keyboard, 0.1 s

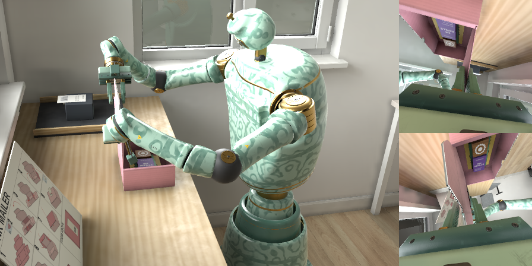R -259 614 1459, 17 62 -77, 98 0 21, 31. L -217 669 1273, -16 61 77, -98 1 -21, 7. Base. Camera 839, 2 45 89, 100 -4 0

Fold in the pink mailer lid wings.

R> a6 r5 w17 j2 x17 L> x3
